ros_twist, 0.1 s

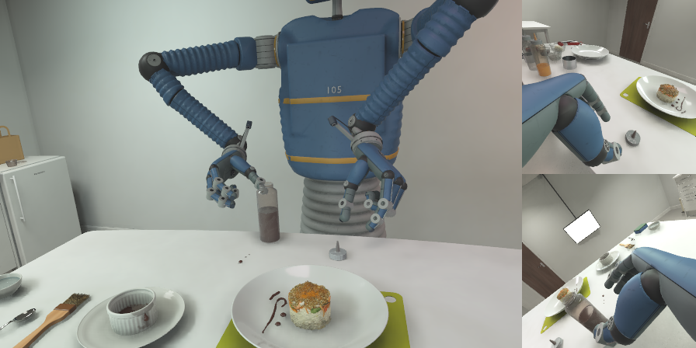R 550 -216 116, 52 74 -42, 82 -57 0, 88, tips 27 18 198, 42 132 200, 11 132 200, -18 65 106. L 610 117 79, 48 -35 -81, -58 -81 0, 35, tips 27 -33 198, 27 -117 200, 11 -70 120, -18 -65 107. Camera 1528 185 447, -91 -33 -25, -32 95 -7

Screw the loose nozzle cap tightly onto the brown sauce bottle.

right_twist: {linear: {x: 0.036, y: 0.054, z: 0.012}, angular: {x: 0.00, y: 0.00, z: 0.00}}
right_gripper: {position: 0.083}
right_thumb: {thumb_x: -0.001, thumb_y: 0.032, thumb_z: 0.000}
right_index: {index_x: 0.000, index_y: -0.011, index_z: 0.000}
right_middle: {middle_x: 0.000, middle_y: -0.011, middle_z: 0.000}
right_ring: {ring_x: 0.000, ring_y: 0.000, ring_z: 0.000}
left_twist: {linear: {x: 0.057, y: -0.038, z: -0.020}, angular: {x: 0.04, y: 0.02, z: 0.00}}
left_gripper: {position: 0.034}
left_thumb: {thumb_x: 0.000, thumb_y: 0.000, thumb_z: 0.000}
left_index: {index_x: 0.000, index_y: 0.000, index_z: 0.000}
left_middle: {middle_x: 0.000, middle_y: 0.000, middle_z: 0.000}
left_ring: {ring_x: 0.000, ring_y: 0.000, ring_z: 0.000}
